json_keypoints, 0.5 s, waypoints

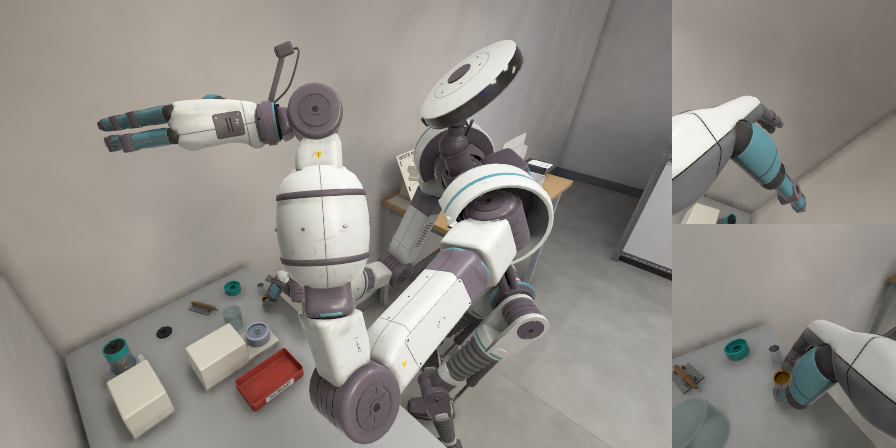R 681 -25 31, 61 -2 -79, -2 -100 1, 15, tips 22 33 153, 23 82 154, 9 55 84. L 693 345 766, 87 -47 -15, -48 -87 -7, 119, tips 21 14 152, 30 -130 154, 6 -130 154. Base. Camera 390 896 923, 4 -84 -53, -100 -3 -2
{"right": {"points": [607.5, -22.5, 125.8, 681.3, -7.3, 30.8, 680.6, -42.2, 31.0], "thumb": [21.6, 33.0, 152.9], "index": [23.1, 82.1, 154.3], "middle": [8.8, 54.6, 84.1]}, "left": {"points": [588.9, 401.3, 784.6, 660.0, 284.6, 761.0, 726.8, 406.1, 771.2], "thumb": [21.4, 13.5, 151.9], "index": [29.9, -129.6, 153.6], "middle": [5.8, -130.1, 154.5]}, "base": [0.0, 0.0, 0.000]}

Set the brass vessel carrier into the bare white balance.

{"right": {"points": [612.9, -24.3, 193.3, 679.8, 7.1, 98.2, 686.1, -12.5, 98.4], "thumb": [22.4, 41.5, 151.3], "index": [23.9, 74.9, 152.9], "middle": [8.8, 55.6, 78.8]}, "left": {"points": [588.6, 400.7, 784.8, 659.8, 284.1, 761.1, 726.5, 405.6, 771.4]}}
